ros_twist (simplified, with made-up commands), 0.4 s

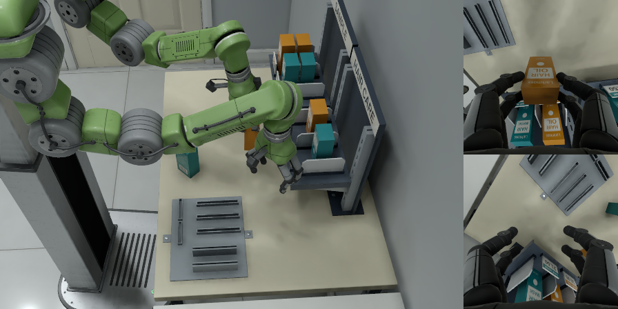R 545 -138 216, 1 0 -100, -79 61 -1, 73, tips 19 -45 147, 18 45 147, -18 45 146, -18 -44 147. L 483 35 228, 22 -2 -98, 8 100 0, 50, tips 18 32 146, 18 -34 146, -18 -33 146, -18 33 146. Base. Camera 501 -847 1158, -5 63 -78, 100 7 -1

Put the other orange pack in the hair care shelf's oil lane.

right_twist: {linear: {x: -0.009, y: -0.004, z: -0.007}, angular: {x: 0.00, y: 0.01, z: -0.02}}
right_gripper: {position: 0.074}
right_thumb: {thumb_x: 0.000, thumb_y: 0.000, thumb_z: 0.000}
right_index: {index_x: 0.000, index_y: 0.000, index_z: 0.000}
right_middle: {middle_x: 0.000, middle_y: 0.000, middle_z: 0.000}
right_ring: {ring_x: 0.000, ring_y: 0.000, ring_z: 0.000}
left_twist: {linear: {x: 0.149, y: 0.026, z: 0.177}, angular: {x: 0.00, y: -0.01, z: 0.32}}
left_gripper: {position: 0.035}
left_thumb: {thumb_x: 0.000, thumb_y: 0.000, thumb_z: 0.000}
left_index: {index_x: 0.000, index_y: 0.000, index_z: 0.000}
left_middle: {middle_x: 0.000, middle_y: 0.000, middle_z: 0.000}
left_ring: {ring_x: 0.000, ring_y: 0.000, ring_z: 0.000}
cmd_vel: {linear: {x: 0.000, y: 0.000}, angular: {z: 0.000}}
